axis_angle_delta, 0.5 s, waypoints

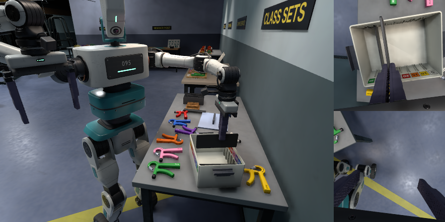R 291 -369 386, 0 0 -100, 0 -100 0, 128. L 587 142 194, 0 0 -100, -72 70 0, 3. Base. Camera 889 -494 606, -64 65 -40, 72 70 -1

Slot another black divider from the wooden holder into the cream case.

left position: 0.1 0.0 -7.5; rotation: 0.14 0.78 -0.61 0.1; gripper: 0.0
base: 0.0 0.0 0.0
